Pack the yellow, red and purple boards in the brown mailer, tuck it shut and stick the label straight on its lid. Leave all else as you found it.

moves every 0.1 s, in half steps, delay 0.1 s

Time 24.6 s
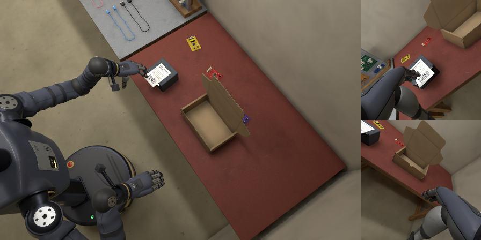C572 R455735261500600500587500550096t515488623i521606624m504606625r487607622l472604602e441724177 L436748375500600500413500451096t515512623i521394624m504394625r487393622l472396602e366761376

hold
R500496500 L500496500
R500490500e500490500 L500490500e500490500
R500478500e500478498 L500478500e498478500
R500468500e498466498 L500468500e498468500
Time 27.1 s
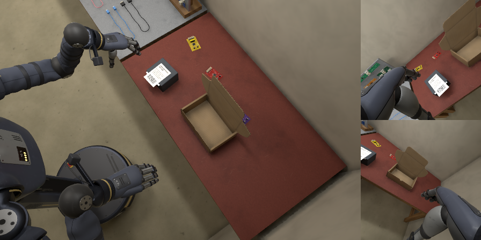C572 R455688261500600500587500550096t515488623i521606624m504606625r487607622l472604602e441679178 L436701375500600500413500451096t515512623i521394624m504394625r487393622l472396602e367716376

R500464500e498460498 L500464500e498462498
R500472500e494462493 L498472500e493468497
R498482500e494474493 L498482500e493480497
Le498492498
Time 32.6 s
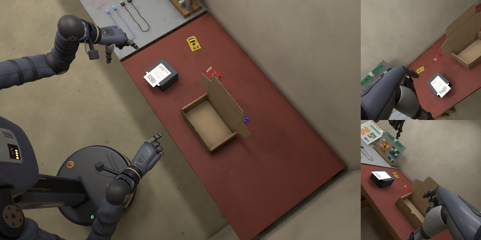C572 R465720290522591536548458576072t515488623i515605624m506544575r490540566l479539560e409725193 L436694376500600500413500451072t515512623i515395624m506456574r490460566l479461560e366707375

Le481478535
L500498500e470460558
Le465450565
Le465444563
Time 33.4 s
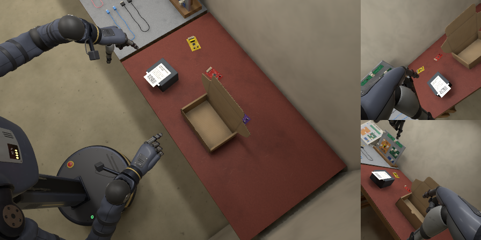C572 R464720290522591536548458576072t515488623i515605624m506544575r490540566l478539560e409724193 L436694375500600500413500450072t515512623i515395624m506456574r490460566l479461560e355690394

Le473430535
Le476428530
Le477428526
Le483452516
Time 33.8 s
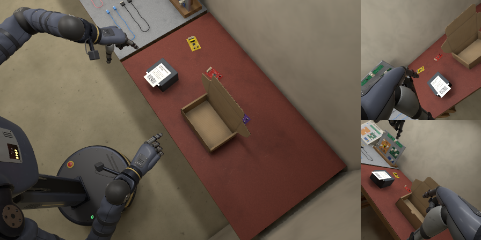C572 R464720290522591536548458577072t515488623i515605624m506544575r490540566l479539560e409724193 L436694375500600500413500450072t515512623i515395624m506456574r490460566l479461560e350675402

hold
hold
L500500500
hold
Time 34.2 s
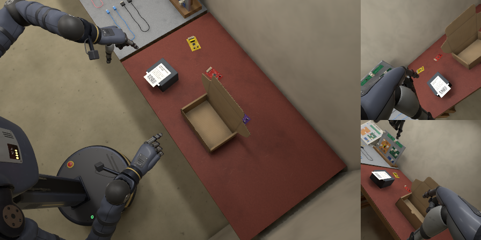C572 R464720290522591536548458576072t515488623i515605624m506544575r490540566l479539560e409724193 L436693375500600500413500450072t515512623i515395624m506456574r490460566l479461560e348668404

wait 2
B500500492
B500500478
L502500498 B500500460
R501500496 B500500446
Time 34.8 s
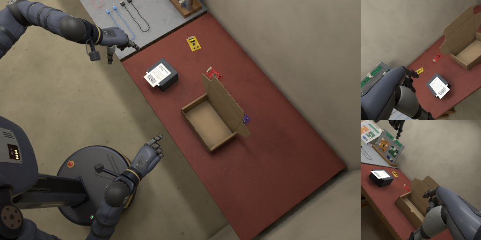C572 R465719287523591535550458575072t515488623i515605624m506544575r490540566l479539560e407724191 L439694373500600500412500453072t515512623i515395624m506456574r490460566l479461560e352669403

R501500494500500500500 B500500436
R501500496 L501500496 B500500431
B500500432
L500498500 B500500437
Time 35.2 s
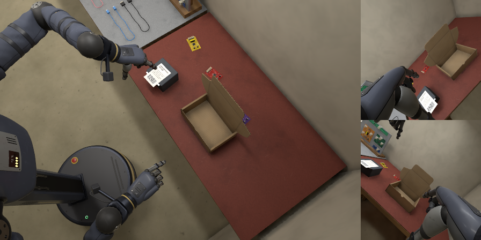C572 R466720263529591531563458565072t515488623i515605624m506544575r490540566l479539560e392724179 L456694352500600500405500469072t515512623i515395624m506456574r490460566l479461560e375669398

B500500447
B500500460
R498500502 L498500502 B500500478
R499500504 B502500493
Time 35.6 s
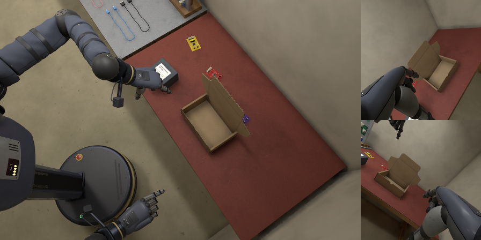C572 R463720241534591526573458554072t515488623i515605624m506544575r490540566l479539560e377724171 L468693331500600500401500485072t515512623i515395624m506456574r490460566l479461560e396668389

R499498506 L497500507 B508500501
B518500501
B529500501
B539500501
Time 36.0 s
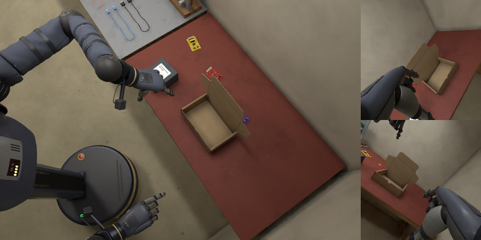C572 R466719241534590525573457553072t515488623i515605624m506544575r490540566l479539560e379724171 L471693331500600500401500486072t515512623i515395624m506456574r490460566l479461560e400668390

B547500501
B554500501
B560500501
B565500501
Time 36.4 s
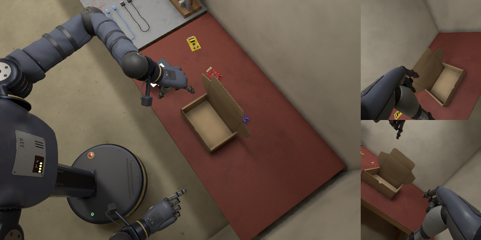C572 R485719244534591525573458553072t515488623i515605624m506544575r490540566l479539560e398724174 L490693334500600500401500486072t515512623i515395624m506456574r490460566l479461560e419669392

B569500501
B570500501
B569500501
B567500501
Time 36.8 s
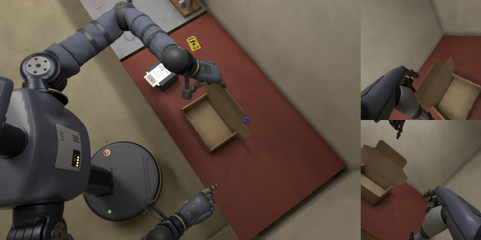C572 R514719248534591525573458554072t515488623i515605624m506544575r490540566l479539560e427724178 L519693338500600500401500485072t515512623i515395624m506456574r490460566l479461560e447668397

B564500501
B559500500
B552500500
B544500501
